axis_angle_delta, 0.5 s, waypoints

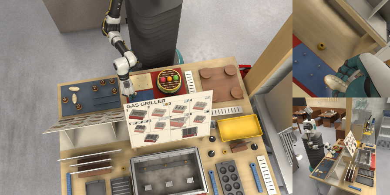R 483 -382 69, 0 0 -100, 99 -13 0, 21, tips 15 29 124, 24 66 125, 7 65 125, -10 42 56, -22 42 51. Base. Camera 1089 -520 1538, -35 13 -93, 41 91 -2

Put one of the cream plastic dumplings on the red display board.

position: 1.4 3.6 -0.6; rotation: 0.00 0.00 -1.00 34.6; gripper: 0.6; thumb: 0.1 1.4 -0.4; index: -0.1 -0.8 -0.2; middle: 0.0 -0.8 -0.3; ring: 0.0 0.0 0.0; little: 0.1 -0.1 0.1
base: 0.0 0.0 0.0
